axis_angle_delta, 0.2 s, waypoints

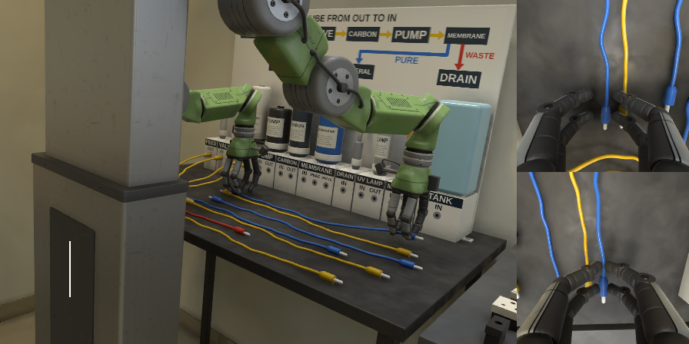R 438 -279 45, 0 3 -100, 100 -1 0, 1, tips 19 -7 147, 18 10 148, -18 13 146, -18 -12 145. L 445 216 23, 0 -3 -100, -100 2 0, 28, tips 19 22 147, 18 -22 146, -18 -22 146, -18 22 146. Base. Camera -499 -633 351, 75 63 -21, 65 -75 9

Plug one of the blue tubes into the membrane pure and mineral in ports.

right position: 0.0 0.0 0.0; gripper: 0.0; thumb: 0.0 2.7 -1.6; index: 0.0 -3.8 -2.5; middle: 0.0 -3.3 -1.9; ring: 0.0 3.2 -1.9
left position: 0.0 0.1 -0.1; gripper: 2.8; thumb: 0.0 0.0 0.0; index: 0.0 0.0 0.0; middle: 0.0 0.0 0.0; ring: 0.0 0.0 0.0
base: 0.0 0.0 0.0
